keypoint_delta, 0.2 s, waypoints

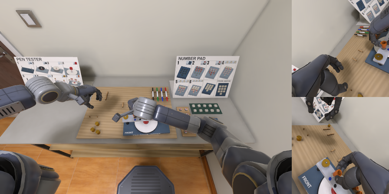R -61 530 302, 0 100 0, -40 0 92, 13, tips 15 33 124, 24 61 125, 7 61 126, -10 43 56, -22 42 51. L -261 466 331, 0 100 0, -38 0 -93, 38, tips 15 -20 125, 24 -74 125, 6 -73 125, -10 -40 66, -21 -39 59. Base. Head 0 52. Camera 676, 0 79 62, 100 0 0

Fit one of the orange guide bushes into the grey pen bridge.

R497504499500499512510499488t500516495i499494498m499492497r500500500l500500500 L500500500498500496502500504t500500500m500500500r500500500l500500500 B500500500
